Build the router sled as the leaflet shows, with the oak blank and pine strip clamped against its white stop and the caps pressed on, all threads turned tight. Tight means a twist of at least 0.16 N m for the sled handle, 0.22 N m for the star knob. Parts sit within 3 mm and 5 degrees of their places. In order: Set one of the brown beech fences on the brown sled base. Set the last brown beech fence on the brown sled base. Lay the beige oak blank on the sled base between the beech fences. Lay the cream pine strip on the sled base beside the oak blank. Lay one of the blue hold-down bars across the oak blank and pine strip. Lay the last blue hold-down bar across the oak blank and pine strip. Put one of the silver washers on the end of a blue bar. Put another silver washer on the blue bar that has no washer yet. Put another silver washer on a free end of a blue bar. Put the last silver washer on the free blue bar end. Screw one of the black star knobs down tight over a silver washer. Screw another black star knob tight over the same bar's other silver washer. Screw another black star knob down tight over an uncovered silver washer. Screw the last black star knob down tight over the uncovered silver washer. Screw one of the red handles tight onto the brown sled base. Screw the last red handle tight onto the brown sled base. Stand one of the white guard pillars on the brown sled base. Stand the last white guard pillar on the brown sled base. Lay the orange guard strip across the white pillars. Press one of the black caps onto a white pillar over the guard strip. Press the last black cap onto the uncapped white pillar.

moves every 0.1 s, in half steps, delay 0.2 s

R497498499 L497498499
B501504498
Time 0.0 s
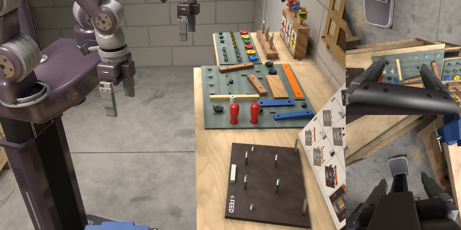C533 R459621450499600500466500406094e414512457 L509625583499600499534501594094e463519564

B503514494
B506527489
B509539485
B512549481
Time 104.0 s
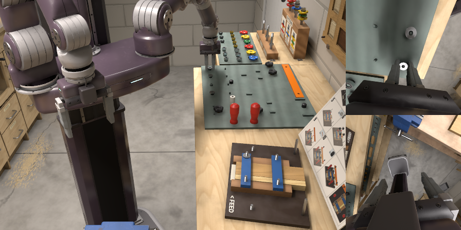C533 R444620426499600500415499447094e413512460 L537689641501600500400501505022e514584595

L505458479
L508458457
L512464434
L518472412500498500500
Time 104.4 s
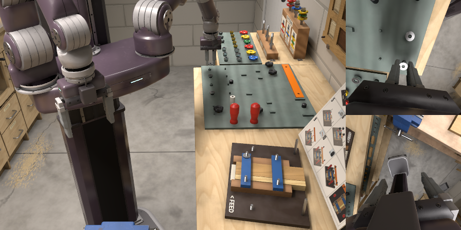C533 R444620426499600500415499447094e413512460 L538681636501600500400501505022e515573592

L521482397
L522484390497498499500
L522484390
L523486392498498501500
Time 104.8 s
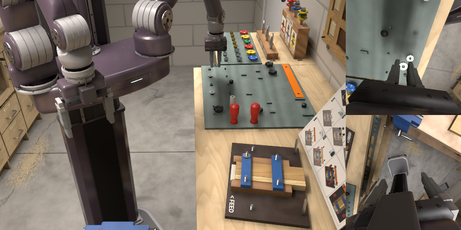C533 R444620426499600500415499447094e413512460 L542676616501600501400501504022e520560584

L523486392498498501500
L523484392497498499500
L523484392
L523486392497498499500
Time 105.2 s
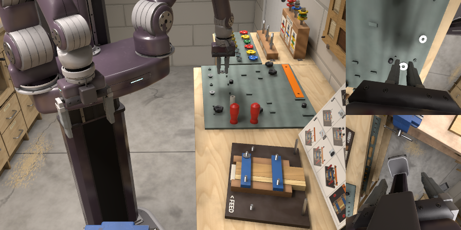C533 R444620426499600500415499447094e413512460 L548673593501600501400500503022e527552572

L523484392
L522484390
L523484392499498498500
L523484392
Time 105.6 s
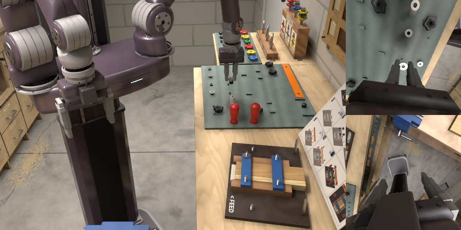C533 R444620426499600500415499447094e413512460 L552670569501600500400501502022e533546557

L521484393498498501500
L522484390
L522484390497498499500
L520486391497496499500
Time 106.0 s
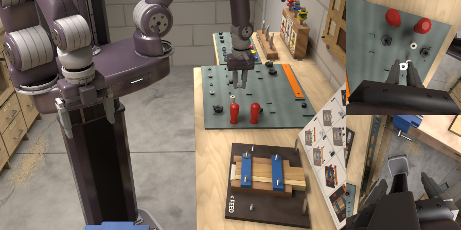C533 R445621426499600500415499447094e413512460 L557667546500600501400500500022e538542540

L520490391
L520496391
L519500389498498501500
L519504389
